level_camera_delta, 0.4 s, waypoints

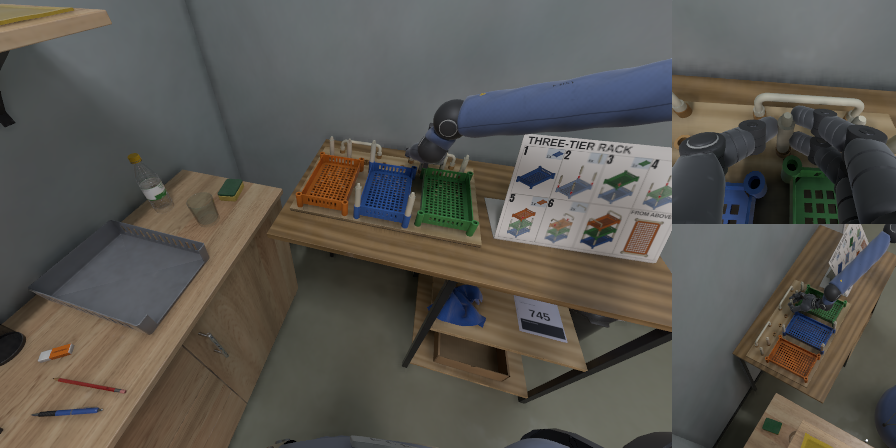R 315 541 854, 22 58 78, 96 0 -27, 11, tips 0 -17 176, 15 16 178, -15 17 178. Base. Camera 629, 0 72 69, 100 0 0

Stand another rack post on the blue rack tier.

R489448492499494500489t500508497i500495498m500493498
